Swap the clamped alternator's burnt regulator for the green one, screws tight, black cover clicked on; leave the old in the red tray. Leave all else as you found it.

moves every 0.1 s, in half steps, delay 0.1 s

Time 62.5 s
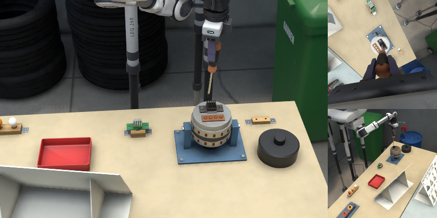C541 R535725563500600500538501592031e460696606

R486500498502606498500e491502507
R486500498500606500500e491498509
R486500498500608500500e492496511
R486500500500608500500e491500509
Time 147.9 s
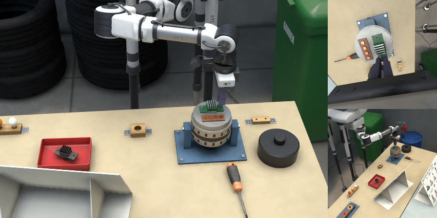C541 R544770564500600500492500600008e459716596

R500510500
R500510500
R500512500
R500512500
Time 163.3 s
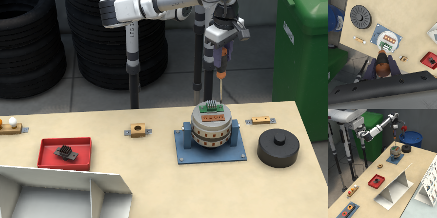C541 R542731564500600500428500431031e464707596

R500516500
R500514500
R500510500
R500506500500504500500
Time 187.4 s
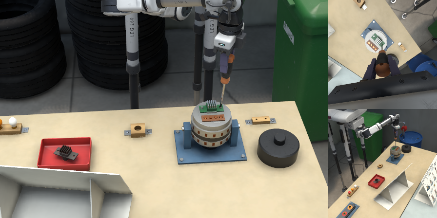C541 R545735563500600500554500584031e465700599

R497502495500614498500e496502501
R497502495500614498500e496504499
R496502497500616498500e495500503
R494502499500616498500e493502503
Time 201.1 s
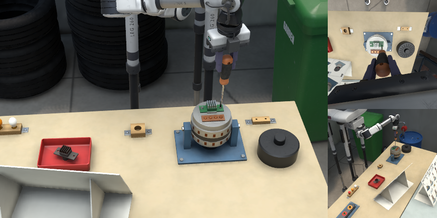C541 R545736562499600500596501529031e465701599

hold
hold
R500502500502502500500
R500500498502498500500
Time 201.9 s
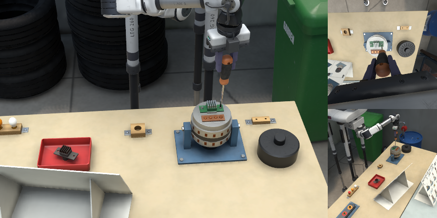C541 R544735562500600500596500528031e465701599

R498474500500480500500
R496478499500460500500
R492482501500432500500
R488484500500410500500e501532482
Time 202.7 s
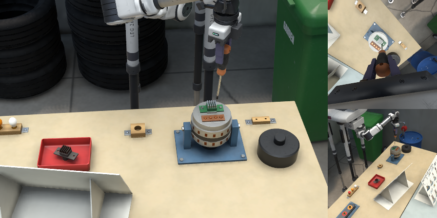C541 R542726562500600500543500590031e465705596

R484500501500392502500e486496512
R482502501500392500500e484496514
R482502501500392500500e485504508
R481502503500394500500e484502510
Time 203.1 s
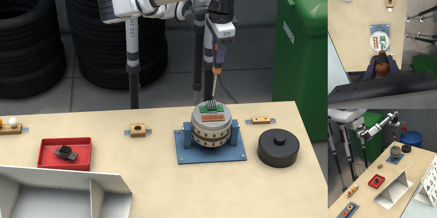C541 R538726562500600500467500594031e463705598

R482504501498394500500e485506508
R482504501498392502500e484502512
R481504503500392502500e486494514
R481504503500392502500e486500512
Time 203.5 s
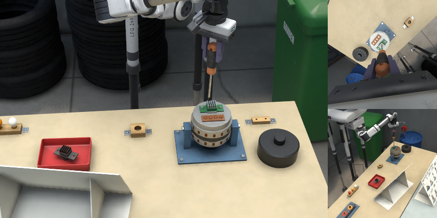C541 R534727563500600500410500544031e460706600

R483504503500392500500e484504510
R482504501500394500500e484504510
R484502501500406500500e486502510
R488504502500422500500e492514501
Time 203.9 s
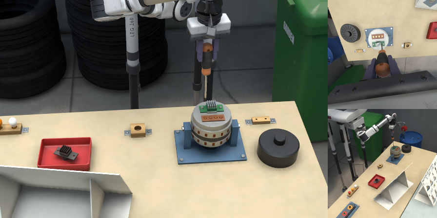C541 R530728563500600500405500468031e456706602

R492512501500450500500e493522495
R496520499500476500500e493520495
R498516500500492500500
hold
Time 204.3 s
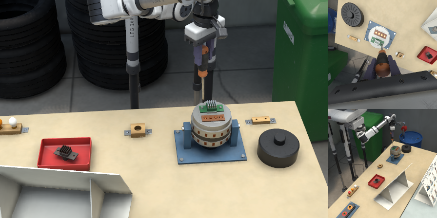C541 R528730563500600500425500434031e455709602

hold
hold
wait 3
R498508502
R496514501
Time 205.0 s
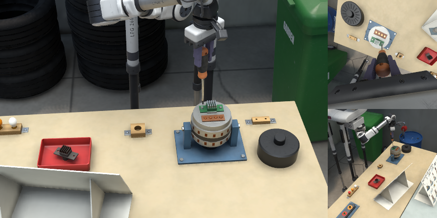C541 R528731563500600500425500434031e454710602

R498516500
R500514500
R500510500
R500504500500504500500
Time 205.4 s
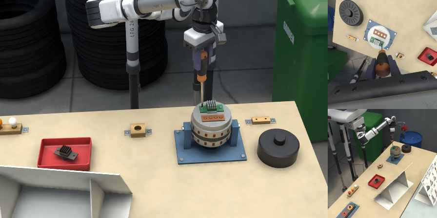C541 R528734564500600500425500434031e453712602

R502502500500526500500
R504502503500554500500e498474516
R506502503500586500500
R508502503500606500500e499450530
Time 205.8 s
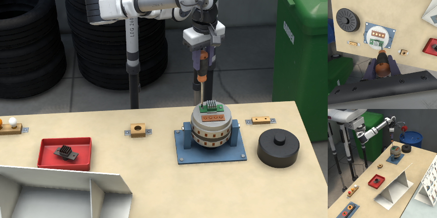C541 R528735564500600500410500456031e453710603

R508502501500616500500e503444533
R508502499500618500500e505468517
R509502497500618500500e506492501
R507502495500618498500e507496497
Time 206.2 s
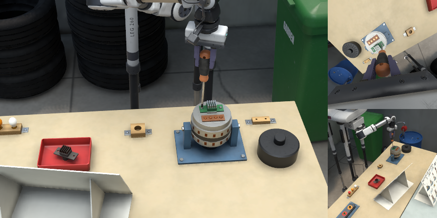C541 R530735564500600500407500537031e453700608

R505502495500620498500e503502494
R505502495500620498500e505498497
R505502493500618500500e507496497
R503502492500618500500e505504493
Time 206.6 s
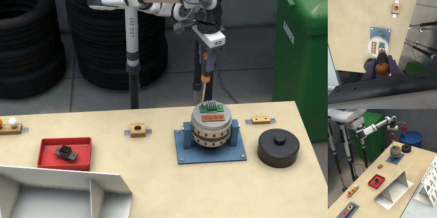C541 R531735563500600500468500595031e455700608

R501500492500618498500e503508492
R499500492500618498500e502500498
R497500493500620498500e500500500
R497500493500620498500e498500500
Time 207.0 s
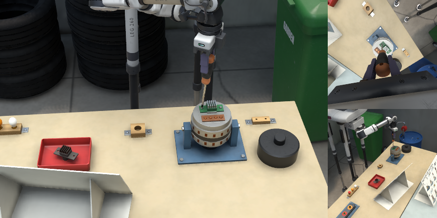C541 R531735562500600500551500586031e456700607

R495500495500618498500e498500502
R495500495500618498500e498502502
R494500499500620498500e495500505
R494500499500620498500e493504503
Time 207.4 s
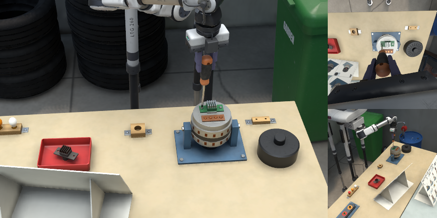C541 R530735560500600500598500518031e455700607

R494500501500618498500e493502503
R494500501500618498500e493500507
R493500503500618498500e493504505
R495500505500620498500e493500507
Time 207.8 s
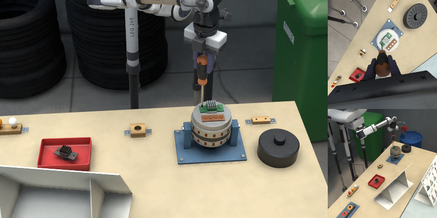C541 R528735561499600500578501437031e454700608

R497500506500620498500e493496509
R499500508500610498500
R499500504500570500500
R500500502500528500500
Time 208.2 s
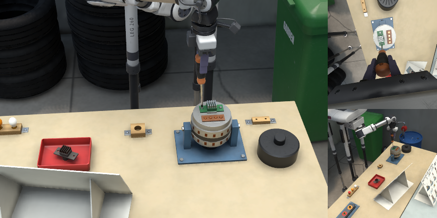C541 R527735562500600500508500400031e453698610

hold
R500500500
hold
R500492500
R500484500500492498500
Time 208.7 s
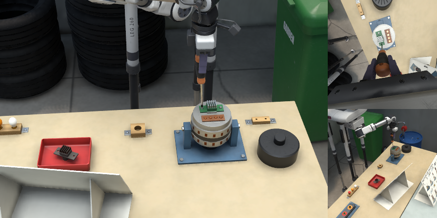C541 R527735562499600500503500400031e454696611

R500486498500452498500
R501494494500406500500
R503500492498382502500e504550462
R505502493498380502500e508546465
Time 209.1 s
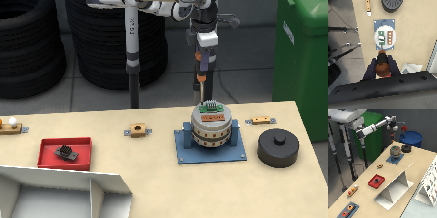C541 R528733562500600500536500407031e454701608

R507500495500380502500e507524479
R507498497500378500500e508512485
R508500499500378500500e507500493
R508500499500378502500e505502495
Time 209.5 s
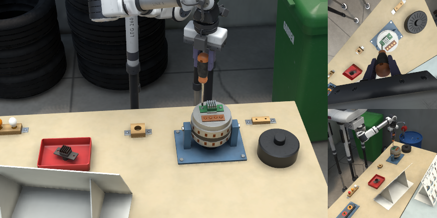C541 R529733560500600500595500468031e455707603

R508500501500380502500e507500495
R508500503500380500500e504498499
R505500505500378500500e503502496
R505500507500378502500e500498500
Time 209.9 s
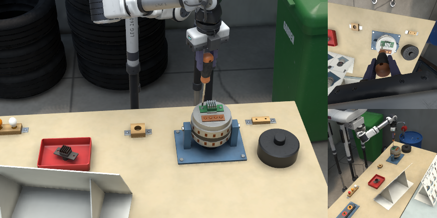C541 R531733561500600500585500553031e456707602

R505500509498378502500e500496502
R503500509500378500500e498500502
R499498508500378500500e495500503
R497500508500378500500e495500503
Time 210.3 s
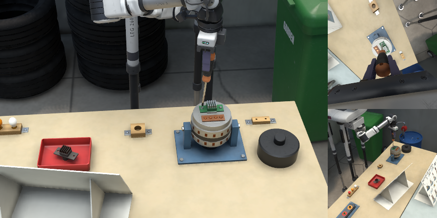C541 R531733562500600500513500599031e456707602

R497500508498378502500e495500505
R495500507500378502500e495500505
R493498505500380502500e493504503
R491498505500380500500e493500505
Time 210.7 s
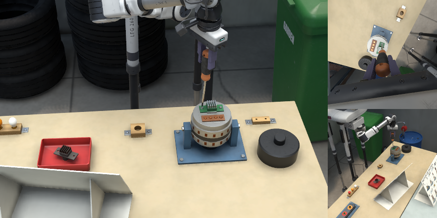C541 R531733564500600500432500573031e455708603

R491500503500378500500e493496509
R494502501500386500500e493504503
R496506499500426500500
R498512500
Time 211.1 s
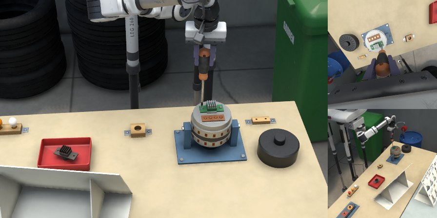C541 R529733564500600500400500496031e454708603

R500512500
R500506500500504500500
R502502500500526500500e498486510
R504500501500554500500
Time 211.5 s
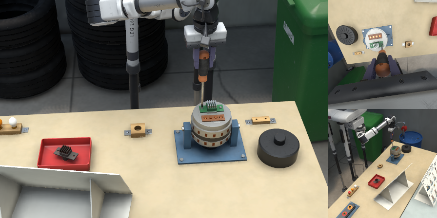C541 R529735564500600500401500484031e453710603

R506502499500584500500
R508502499500604500500
R509502497500614500500
R507502495500616500500
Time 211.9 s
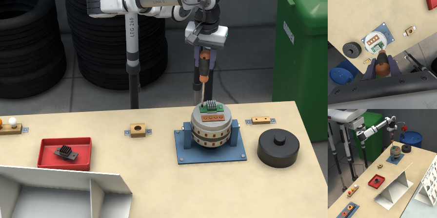C541 R530735564500600500408500539031e454704606

R505502493500616498500e505484505
R505502493500616498500e503502494
R503502492500614498500e503506492
R501502492500614498500e504498499
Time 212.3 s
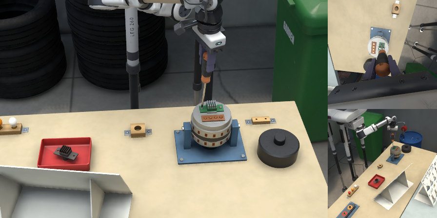C541 R531735563500600500467500594031e455700607

R501502492500616498500e502502498
R499502492500616498500e501510492
R497502493500616498500e498504498
R495502493500616498500e498504498
